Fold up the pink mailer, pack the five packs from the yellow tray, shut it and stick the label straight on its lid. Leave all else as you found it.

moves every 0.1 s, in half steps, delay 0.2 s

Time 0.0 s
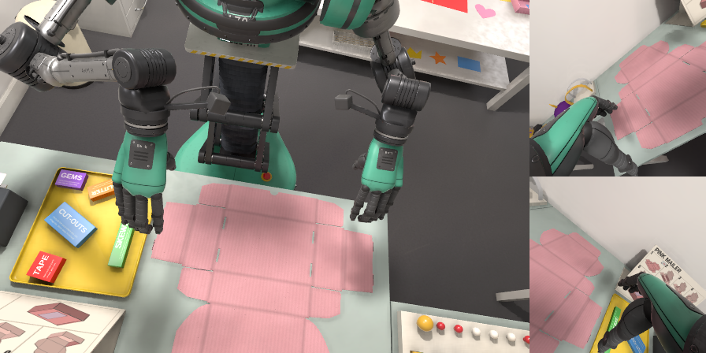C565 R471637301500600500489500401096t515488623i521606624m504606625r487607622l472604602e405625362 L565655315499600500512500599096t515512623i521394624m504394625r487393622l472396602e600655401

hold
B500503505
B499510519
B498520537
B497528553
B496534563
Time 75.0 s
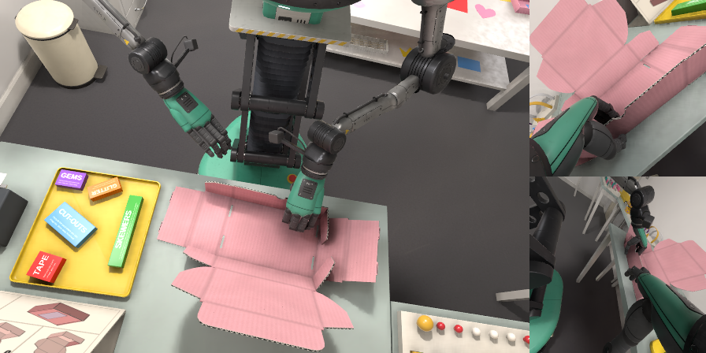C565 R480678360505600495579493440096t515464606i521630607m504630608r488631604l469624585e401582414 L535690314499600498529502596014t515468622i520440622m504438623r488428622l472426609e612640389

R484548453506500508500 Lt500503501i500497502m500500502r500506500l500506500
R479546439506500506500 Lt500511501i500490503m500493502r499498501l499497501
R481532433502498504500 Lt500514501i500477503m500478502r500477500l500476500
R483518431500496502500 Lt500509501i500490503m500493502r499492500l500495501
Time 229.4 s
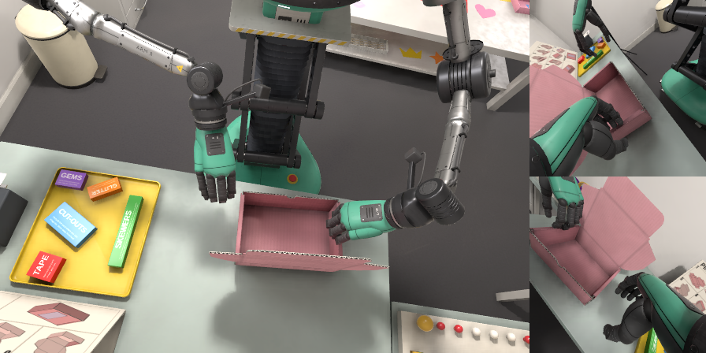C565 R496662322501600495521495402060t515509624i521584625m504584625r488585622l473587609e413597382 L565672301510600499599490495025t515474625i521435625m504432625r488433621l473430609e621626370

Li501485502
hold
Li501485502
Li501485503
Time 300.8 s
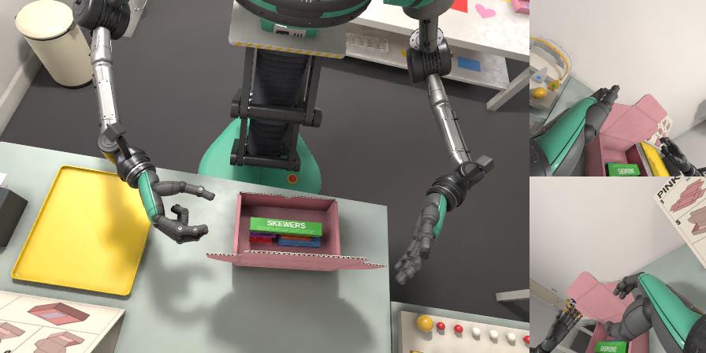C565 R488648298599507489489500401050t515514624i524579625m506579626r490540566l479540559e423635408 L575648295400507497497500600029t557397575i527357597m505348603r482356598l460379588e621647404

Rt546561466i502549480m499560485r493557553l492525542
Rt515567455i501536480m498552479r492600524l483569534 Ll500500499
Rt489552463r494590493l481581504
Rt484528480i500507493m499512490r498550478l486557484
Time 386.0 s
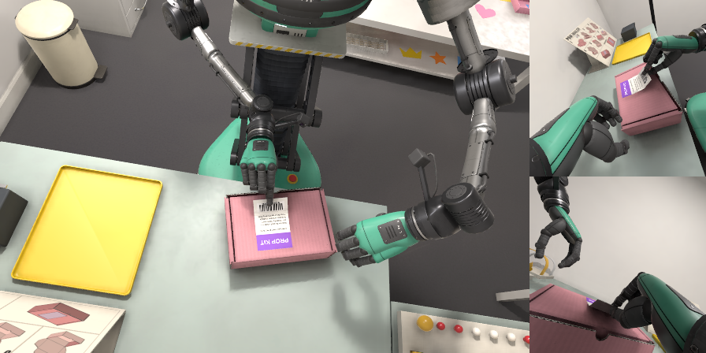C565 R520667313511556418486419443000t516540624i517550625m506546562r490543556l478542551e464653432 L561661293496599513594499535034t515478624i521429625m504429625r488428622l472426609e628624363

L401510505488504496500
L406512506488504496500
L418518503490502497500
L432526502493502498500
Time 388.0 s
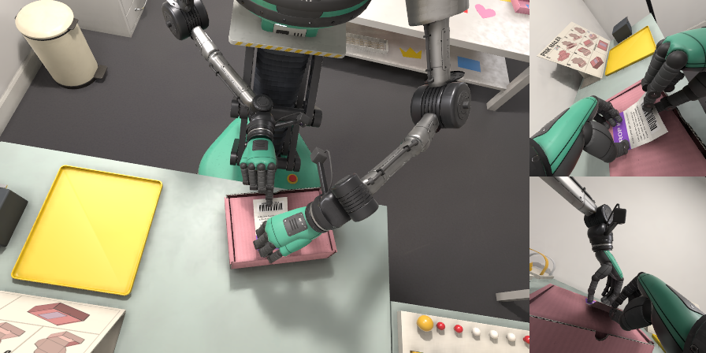C565 R520667313511556418486419443000t515536624i517553625m506546562r490543556l478542551e464653432 L525672294500600499595500530034t515478624i521429625m504429625r488428622l472426609e608632356

Rt500488499m500499504l500499504
Rm500500502 Lm500499501
Rt501495500m500500502r500500502l500500502 L503506501
Rt501498500r500500502 Lt500499500m500498501
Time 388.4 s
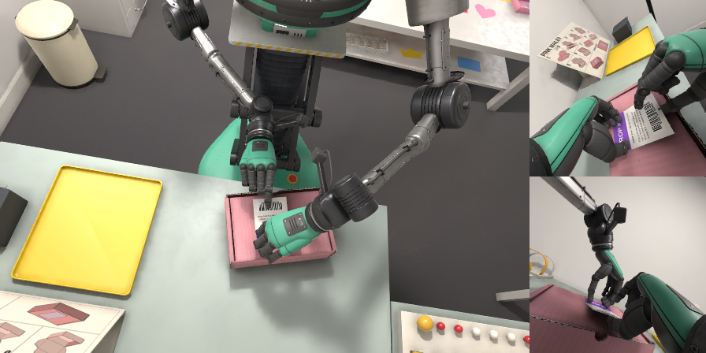C565 R520667312511556418486419443018t515522624i516566625m506543569r490541562l479540556e464653432 L524672294500600499595500530034t515478624i521429625m504430625r488428622l472426609e608632356

Rt500504501m500500502r500500502
Rt500508501m500500502r500500502l500500501
Rt500508501m500500502 Lm499498501
Rt500506500m500500502l501500501
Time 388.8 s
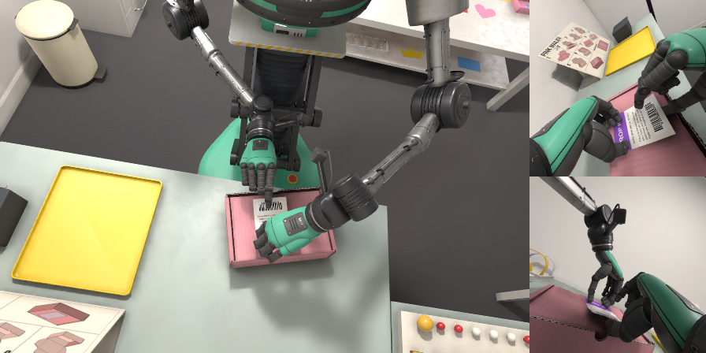C565 R520667313511556418486419443021t515519624i516567625m506543571r490541565l478540558e464653432 L525672294500600499595500530034t515478624i521428625m504429625r488428622l472426609e608632356

Rm500501502 Lm499497501
Lm500497501
hold
R499498498
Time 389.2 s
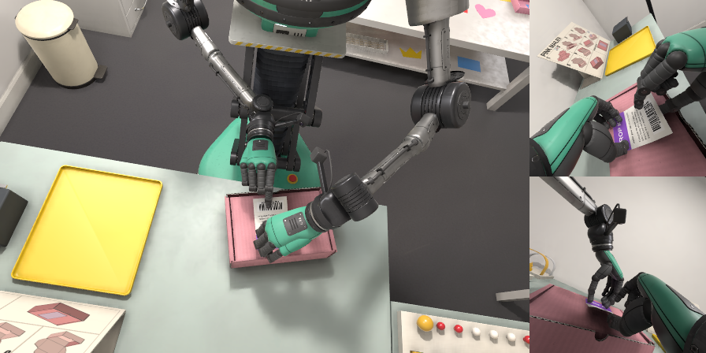C565 R520667313511556418486419443013t515527624i516567625m506543573r490541566l479539559e464653432 L524672294500600499595500530034t514478624i521428625m504429625r488428622l472426609e608632356

Lm500497501
Li500501500
hold
R500498506 Lm500496501
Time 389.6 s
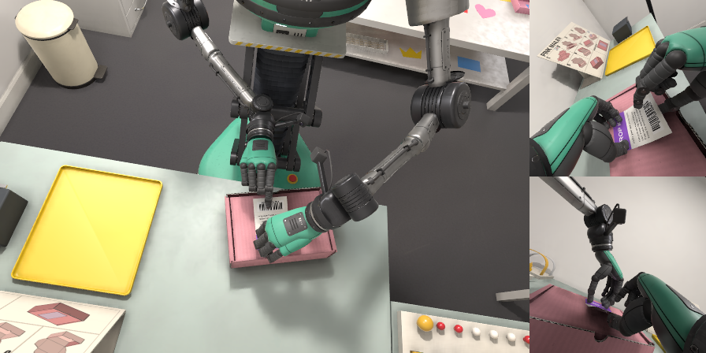C565 R520666313511556418486419443013t515527624i516567625m506544574r490541566l479539559e464653432 L525672294500600499595500530034t515478624i521428625m504429625r488428622l472426609e608632356

R498496518
R497494527 Lt501500500
R496494529
R495492532
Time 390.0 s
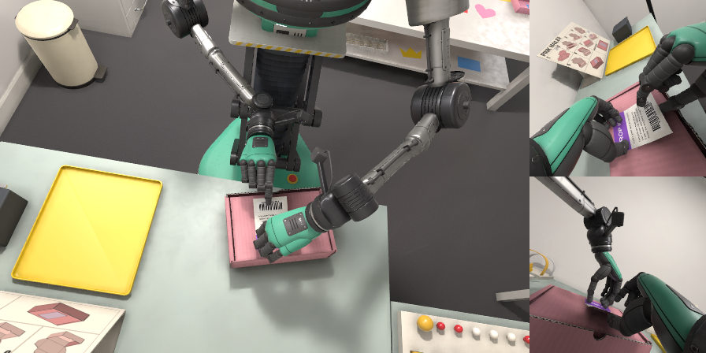C565 R520666315511556418486419443013t515527624i516567625m506544574r490541566l479539559e464652434 L525672294500600499595500530034t515477624i521429625m504429625r488428622l472426609e608632356

R494492534501498502500 Li500500501
R493492526506496504500
R492494512508492505500
R491494499512486508500 Lm500498501
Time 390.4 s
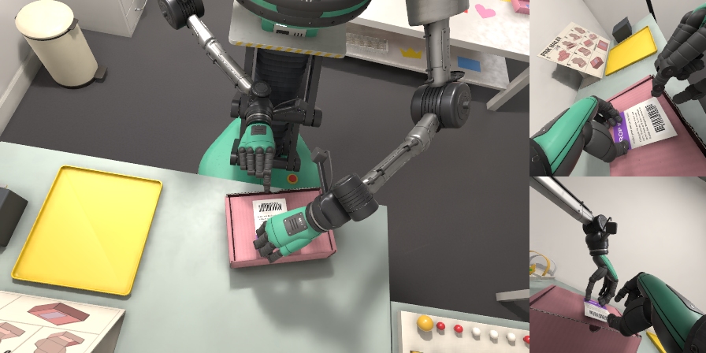C565 R519664322511556418487419442013t515527624i516567625m506544574r490541566l479539559e461650439 L525672294500600499595500530034t515478624i521429626m504428625r488428622l472426609e608632356

R489492493514484510500
R488492492514484510500e484496502 Lm500499501
R488490492514482510500 Li501499500
R488490492515482511500
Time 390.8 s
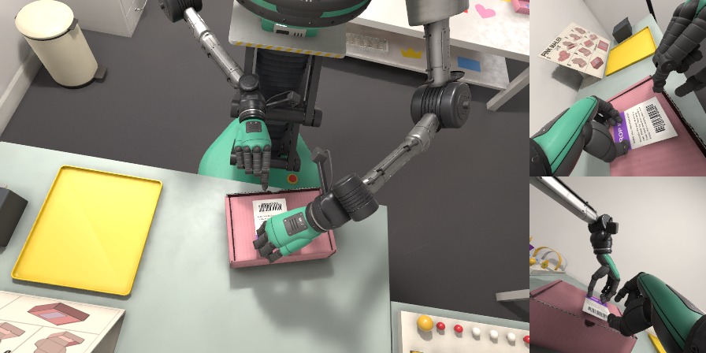C565 R517663322515564425497424435013t515527624i516567625m506544574r490541566l479539559e460648443 L524672294500600499595501530034t515478624i521430626m504427625r488428622l472426609e608632356

R490490491515482511500 Lm500500501
R490492491515482511500 Li500499499
R490492491517482511500
R491492493517484511500
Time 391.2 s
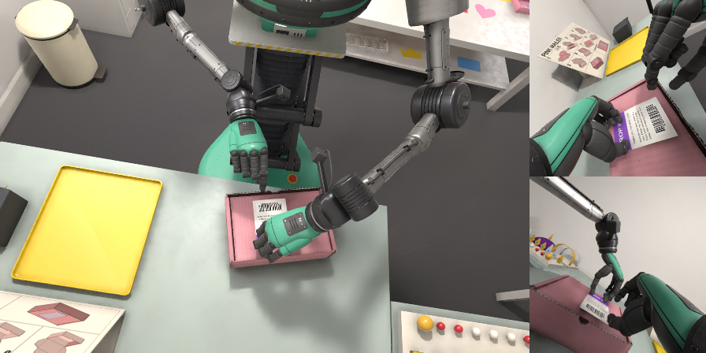C565 R515662321519573434512431428013t515527624i516567625m506544574r490541566l479539559e449648436 L524672294500600499595501530034t515478624i522429626m504428626r488428622l472426609e608632356

R491492493517484511500
R491492493514484510500
R491492493514484508500
R494494496511490507500 Lm500500501
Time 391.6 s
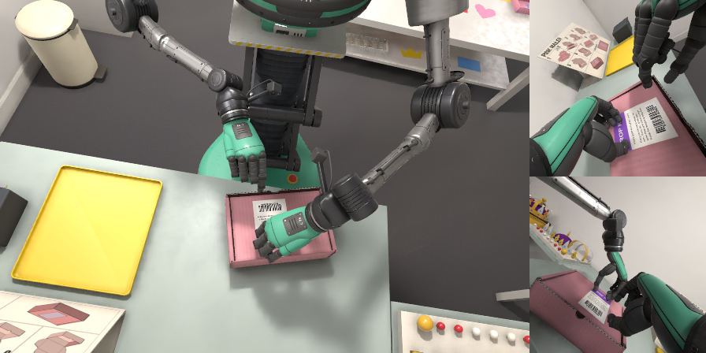C565 R513661320520581445526441423013t515527624i516567625m506544574r490541566l479539559e435644423 L524672294500600499595501530034t515478624i521428625m504428626r488428622l472426609e608632356

hold
Lm500500501
Lm500499500
Lm501500500
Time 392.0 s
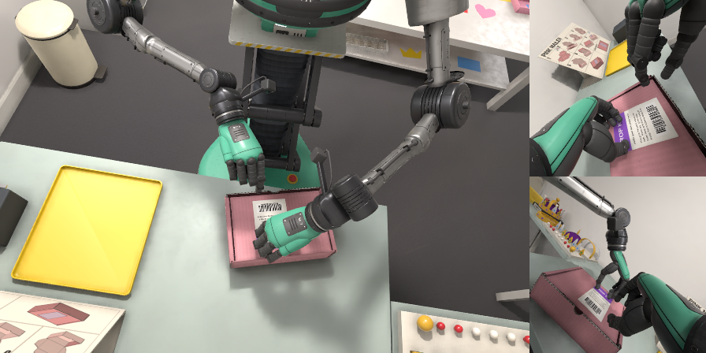C565 R512660320520585451533447422013t515527624i516567625m506544574r490541566l479539559e428640415 L524672294500600499595501530034t515478624i521428625m504428626r488428622l472426609e608632356

R507504489t500504500i500496500 Lm500501500
R517510472 Lt499500500m500501500
R529516459497500499500t500504500i500496500
R533520451497502499500t500504500i500495500
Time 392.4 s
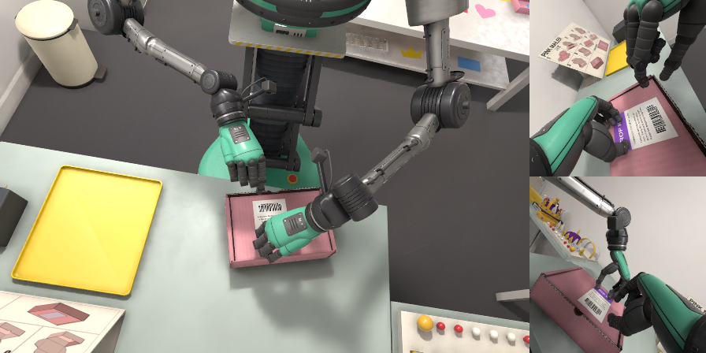C565 R513661318520585451532447422010t515529624i516565625m506544574r490541566l479539559e428640415 L524672294500600499595501530034t516478624i521428625m504428625r488428622l472426609e608632356

R534522453t500504500i500495500
R531524456t500504500i500495500
R521528466t500504500i501495500
R510532477497500499500t500504500i501495500
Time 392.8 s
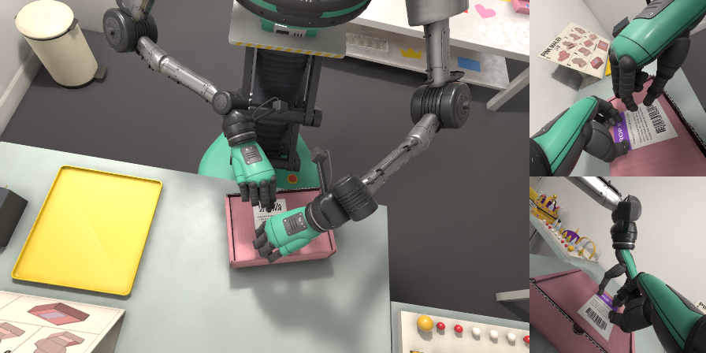C565 R520665309520584450532446422003t515534624i516559626m506544574r490541566l479539559e436645407 L524672294500600499595500530034t515478624i521428625m504428625r488428622l472426609e608632356

R503532490t500504500i501495500
R499530498t499504500i500495500 Lm500501501
R498514501t499504500
R499496503 Lm500502501
